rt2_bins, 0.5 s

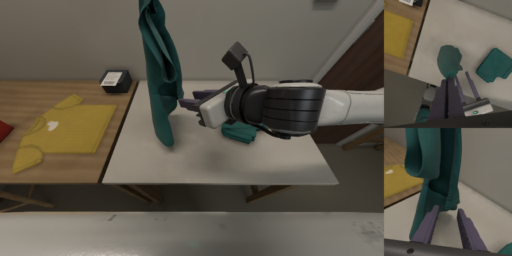R 440 7 1022, 65 54 -53, 64 -77 0, 42. L 464 82 1247, 0 0 -100, 46 -89 0, 3. Base. Head 0 54. Camera 143 0 1292, 58 0 -81, 0 -100 0

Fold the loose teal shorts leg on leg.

0 129 130 128 127 128 125 172 128 127 128 128 128 128 254 128 128 128 128 128
